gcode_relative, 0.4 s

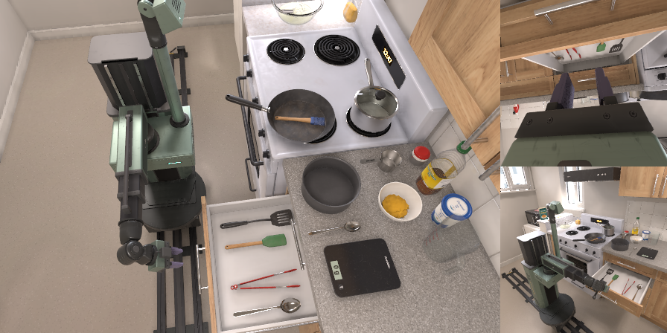R 579 141 217, -1 70 -71, -100 -1 0, 38. Camera 956 349 1423, -51 7 -85, 14 99 0

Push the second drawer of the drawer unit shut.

G91 G1 X0.0 Y0.1 Z-39.8
